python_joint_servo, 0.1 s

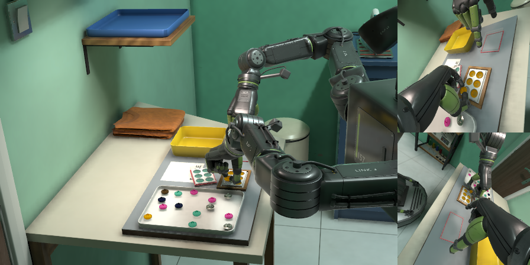R joints 61 112 -58 125 129 -62 -51, 283 -367 73, 1 0 -100, 52 86 0, 72, tips 15 -12 123, 15 105 124, 6 43 74, -10 40 66, -21 39 60. L joints 92 -2 -91 92 74 -54 31, 385 -215 31, 1 -3 -100, -36 93 -3, 6, tips 18 -31 107, 18 -61 108, 7 -44 66, -10 -41 59, -22 -41 54. Torso joints 217. Base. Camera 685 1013 752, -17 -89 -42, -98 21 -5
right.servo_j([1.070, 1.961, -1.011, 2.178, 2.257, -1.089, -0.891])
right.gripper.move(0.072)
right.move_thumb(0.015, -0.012, 0.123)
right.move_index(0.015, 0.105, 0.124)
right.move_middle(0.006, 0.043, 0.074)
right.move_ring(-0.010, 0.040, 0.066)
right.move_little(-0.021, 0.039, 0.060)
left.servo_j([1.614, -0.029, -1.586, 1.600, 1.287, -0.945, 0.535])
left.gripper.move(0.006)
left.move_thumb(0.018, -0.031, 0.107)
left.move_index(0.018, -0.061, 0.108)
left.move_middle(0.007, -0.044, 0.066)
left.move_ring(-0.010, -0.041, 0.059)
left.move_little(-0.022, -0.041, 0.054)
torso.move(0.217)
base.move(0.000, 0.000, 0.000)

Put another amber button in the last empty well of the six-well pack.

right.servo_j([1.062, 1.927, -1.071, 2.155, 2.258, -1.093, -1.010])
right.move_index(0.015, 0.106, 0.124)
right.move_middle(0.006, 0.044, 0.074)
right.move_little(-0.021, 0.039, 0.059)
left.servo_j([1.596, -0.037, -1.596, 1.594, 1.268, -0.929, 0.536])
left.gripper.move(0.000)
left.move_thumb(0.017, -0.033, 0.105)
left.move_index(0.019, -0.056, 0.106)
left.move_little(-0.021, -0.040, 0.055)
